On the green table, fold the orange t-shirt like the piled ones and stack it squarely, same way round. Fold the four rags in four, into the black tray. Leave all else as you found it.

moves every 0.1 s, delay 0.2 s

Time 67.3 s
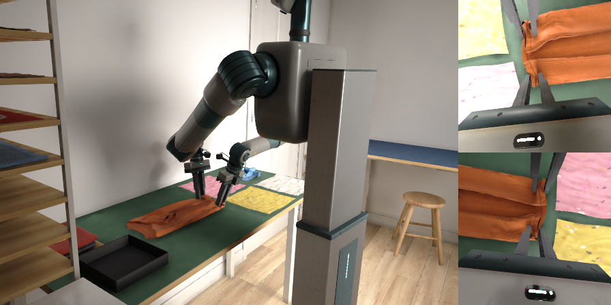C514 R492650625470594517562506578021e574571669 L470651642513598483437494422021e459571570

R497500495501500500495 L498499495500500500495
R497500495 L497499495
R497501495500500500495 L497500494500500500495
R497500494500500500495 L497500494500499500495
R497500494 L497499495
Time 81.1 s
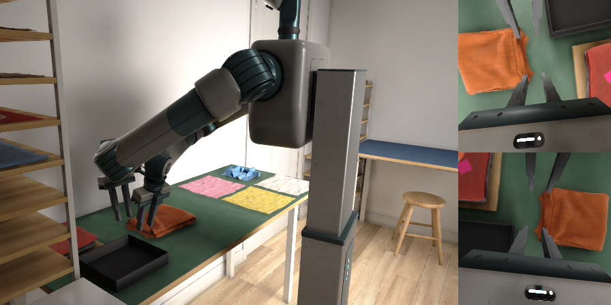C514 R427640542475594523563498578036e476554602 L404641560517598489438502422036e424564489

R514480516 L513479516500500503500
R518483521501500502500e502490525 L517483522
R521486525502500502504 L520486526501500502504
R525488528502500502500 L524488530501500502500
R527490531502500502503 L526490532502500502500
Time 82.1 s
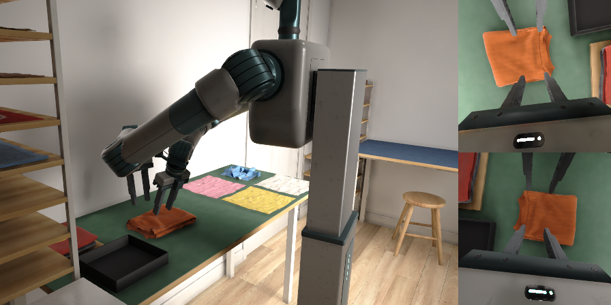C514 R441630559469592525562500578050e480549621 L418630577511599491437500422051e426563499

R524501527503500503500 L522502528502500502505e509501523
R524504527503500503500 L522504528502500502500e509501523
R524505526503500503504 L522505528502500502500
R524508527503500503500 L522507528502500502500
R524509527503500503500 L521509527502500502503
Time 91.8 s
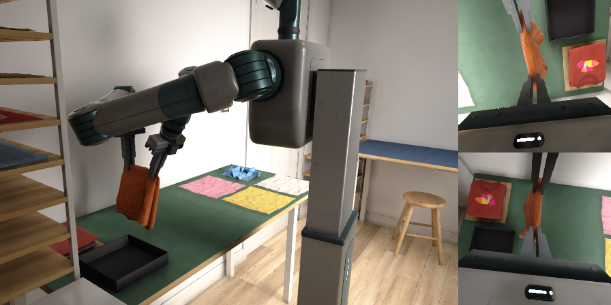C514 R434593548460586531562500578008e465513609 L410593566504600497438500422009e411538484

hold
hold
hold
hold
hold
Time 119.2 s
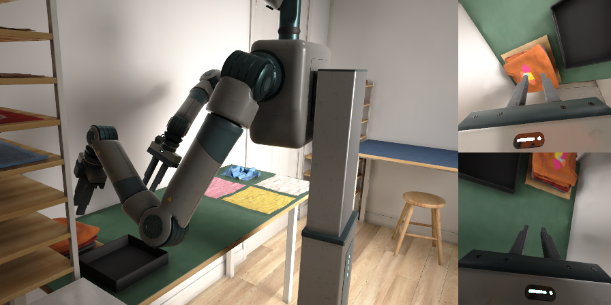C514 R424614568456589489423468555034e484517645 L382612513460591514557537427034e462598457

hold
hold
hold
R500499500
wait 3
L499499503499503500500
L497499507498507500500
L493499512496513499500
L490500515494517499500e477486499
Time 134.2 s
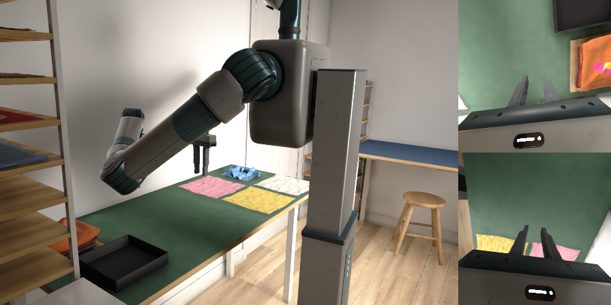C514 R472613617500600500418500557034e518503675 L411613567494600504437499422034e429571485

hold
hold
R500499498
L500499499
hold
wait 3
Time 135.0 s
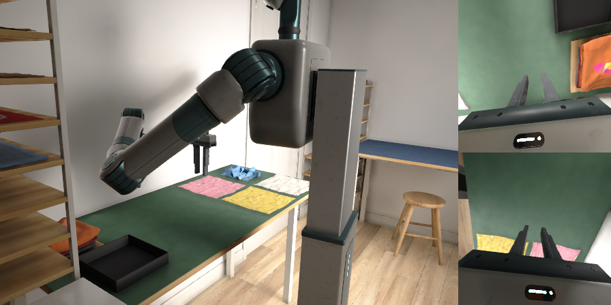C514 R472613617500600500418500557034e518503675 L411613567494600504437499422034e429571485

B500497499
B499491498
B498481497
B497472495
R503500502 B496463493
B495455491
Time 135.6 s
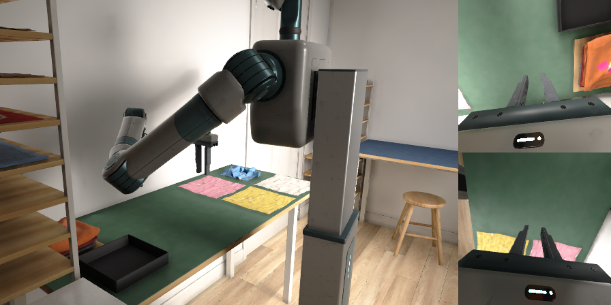C514 R475613621500600500418500558034e521503678 L414613571494600505437500422034e431571488

L502499501 B494447490
B493442489
B492437488
B492433487
B491429486
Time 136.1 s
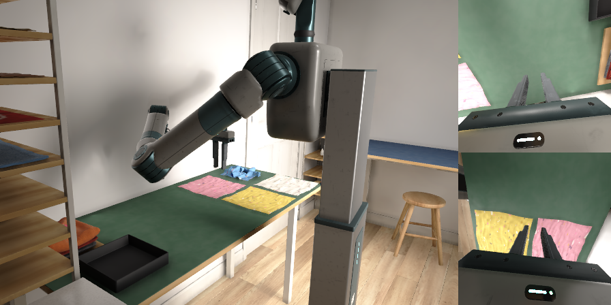C514 R494613645500600500420500561034e539503699 L431613598494600504434500425034e444571512

B491428486
B491427486
B492428486
B492429486
B492432486
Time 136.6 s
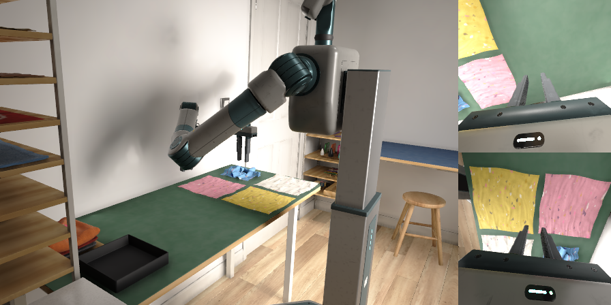C514 R522613679500600500424500564034e569503729 L457613635494600505431499428034e465571547

B492436487
B493442489
B494448490
B495455491
B495462492
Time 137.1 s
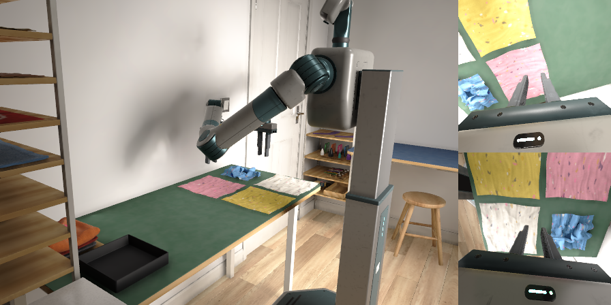C514 R549613708500600499427500568034e599503757 L482613667494600505427499431034e486571580

B497471494
B498480496
B499489498
hold
hold
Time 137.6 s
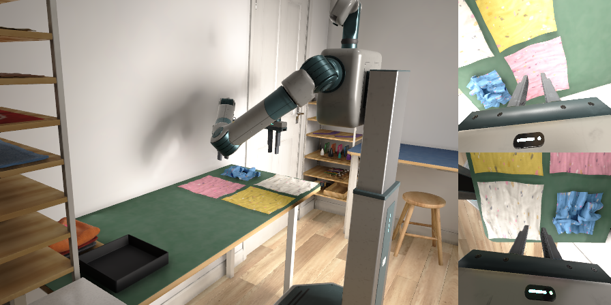C514 R562613721500600499428500570034e615503771 L494613682495600505426499433034e498571597

hold
hold
hold
R502500494 L504499492500503500500e494495492
R501500485500499500500 L507500483500506500500e487489482
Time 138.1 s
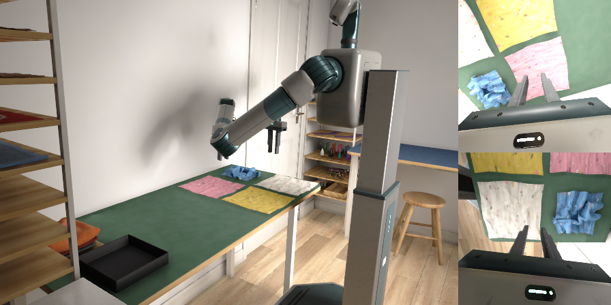C514 R562613721500600500428500570034e617503771 L494613682495600505426500433034e499571597

R501501474500498500500 L511501469499511500500e480482468
R502502465500497500500 L515503460499515499500e476476459
R503504460500497500500 L519504453498518499500e474471454
R505505458500497500500 L522505451498520499500e479475454
R505507459500497500500 L523507451498520499500e487483456
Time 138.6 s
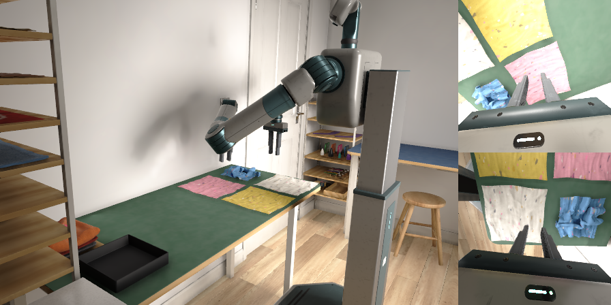C514 R562614714500600500427500568034e613505770 L497613674495600505419499442034e494567590

R506508459500497500500 L524508452498520498500
R506509459500497500500 L525509454498520498500
R507510459500497500500 L525510455498520498500
R507510459500497500500 L526510456498520499500
R507511460500497501500 L527511457498520499500
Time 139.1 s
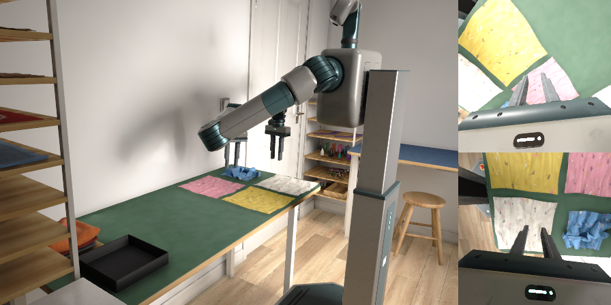C514 R564617699500600500424500565034e602510765 L505617656497600504406498465034e489561573

R508512460500497501500 L528512459498520499500
R508513461500497500500e472520477 L528512461498520499500
R509513461500497500500 L529513462498520499500
R509513462500497500497 L531513464498520499497
R510514462500497500500 L532514465498521499500
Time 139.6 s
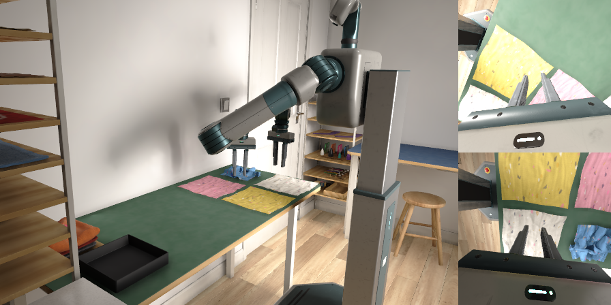C514 R566621683500600500422500562034e591518757 L515621639499600502400499491034e490561559

R511515463 L533514466499521499500
R511516463 L534515468499521499500
R512517463 L534517469499521500500
R512519464 L534519470500521500500
R512521464e485530471 L534521470500521500500
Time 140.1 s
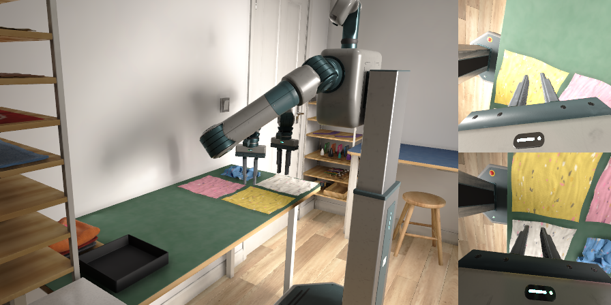C514 R569627669500600500420500560031e581528747 L526627626500600500402500519031e492561549

R513523465e487531470 L534523470500521500500
R514524465e489532470 L534524472500521500500
R513523468e492531473 L532523474500519500500
R512521472e495528476 L529520478500517500500
R510517478e497522481 L524516482500514500500
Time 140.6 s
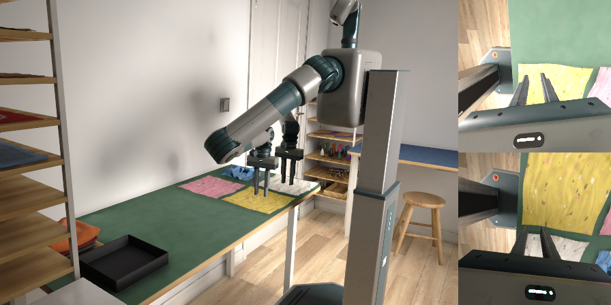C514 R573636655500600501420500560031e575540736 L538636614500600500411500545031e497564541

R508513483e498516485 L518513487500511500500
R505508490 L512508492
R504504494
hold
hold
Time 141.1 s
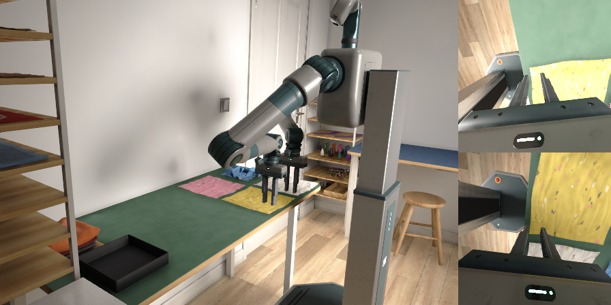C514 R575642648500600500420500560031e573549728 L546642608500600501419499559031e500566537

hold
hold
hold
R501499501
R501500502 L501500501
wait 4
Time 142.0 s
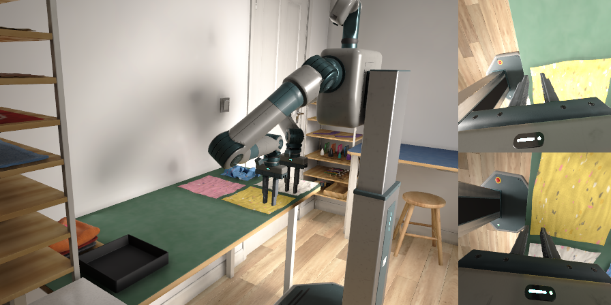C514 R576642647500600500420500560031e574549728 L546642608500600501420500559031e500566537

R503503501500499501500 L501503501
R504507503 L501507502
R505513505500499502500 L501513502500500501500
R505518506 L501518503
R504520505 L501520502
R503520503 L501519501501500501500
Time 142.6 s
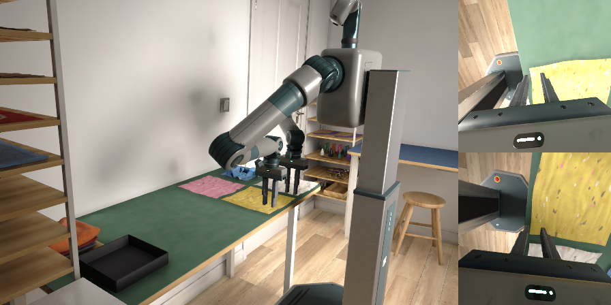C514 R576645649499600500419499559031e575550728 L546644609500600501420499559031e501567538

R501516502501500501500 L501516500
R501512500 L501512501
R501507500 L501507501500500501500
hold
hold
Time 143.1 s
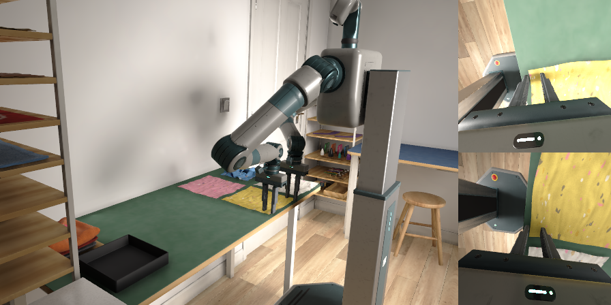C514 R577651649498600501419498559031e577555728 L546651609499600501420498559031e503569537

hold
R500500501500500500496 L500500501500500500496
R499500502500500500492 L499500502500500500491
R499500502 L498500502
R498500503499500500495 L498500502500500500496
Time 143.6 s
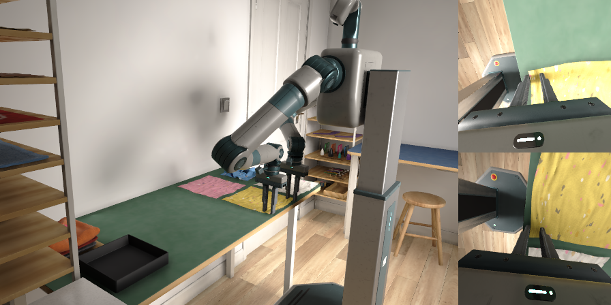C514 R577652649498600501419498559023e577555728 L546652609498600501419498559022e503570538

R497500503 L497500503
R497501503500500500495 L497500503500500500495
R497501503 L496500503
R497501503500500500497e497495501 L497500503500500500497
R497501503 L497500503
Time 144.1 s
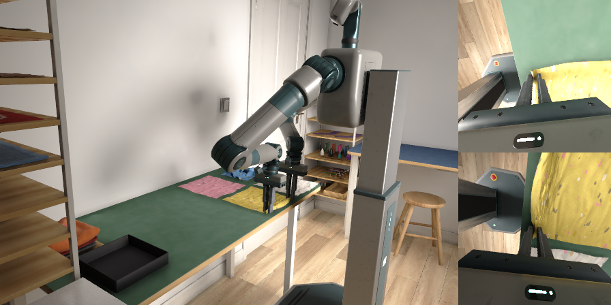C514 R576652650498600501419498559013e578554729 L545652610498600501420498559012e503570538

R497501503500500501495 L497500503500500500495
R497501503 L496500503
R497501503 L496500503
R498501503 Le496497503
hold
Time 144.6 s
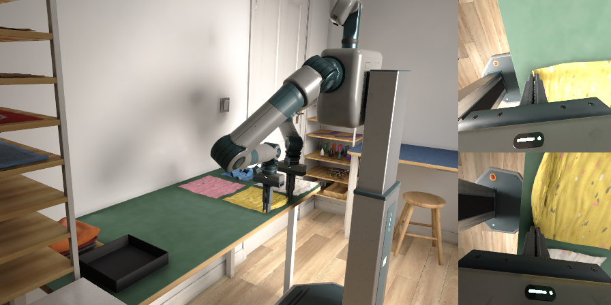C514 R575652651498600501419498559003e577553729 L543652611499600501420498559002e502569539

hold
R500501502500500500500
hold
hold
hold
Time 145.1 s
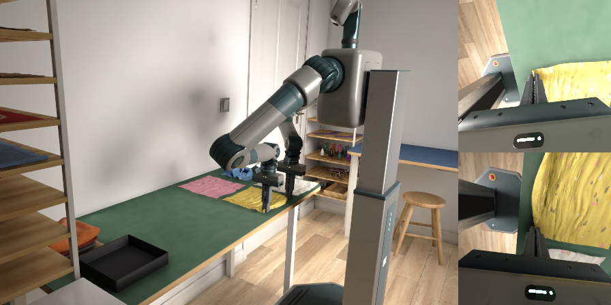C514 R574652651498600501419498559003e577553729 L543652611499600501420498559002e501569540

R498496503 L498496502
R496491504500500500500 L496490504
R492483507499500499500 L492483507499500499500
R489477509498500498500 L489477509
R486473511498500497500 L486473511498500497500
R484473512497500496500 L485473512497500496500
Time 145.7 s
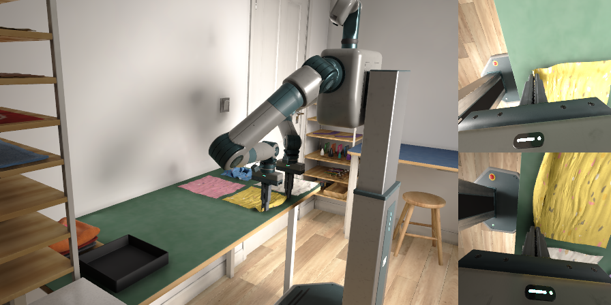C514 R573650653498600501419498559003e577551731 L542650612499600501420499559002e500568540

R483473514497500495500 L483473514496500495500
R482475515496500495500e499466518 L482475514496500495500
R481477516495500494500 L480477515495500494500
R480480516495500493500 L479479516495500494500
R479482517495500492500 L478482517494500493500
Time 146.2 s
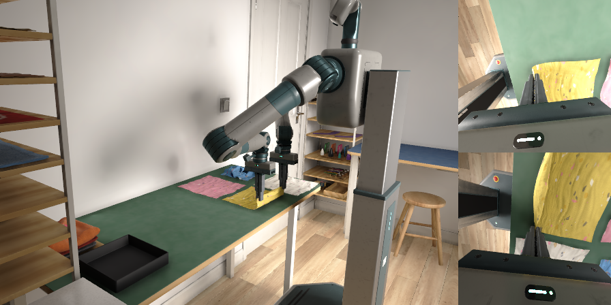C514 R567640658503600497419505559003e576540737 L535640617504600497420505559002e495562544

R478484518494500492500 L478484518494500492500
R477487518493500492500 L477487518493500491500
R476490519493500492500 L476489518493500491500
R476495518493500491500 L476494519493500491500
R476500519493500491500 L476499519494500492500
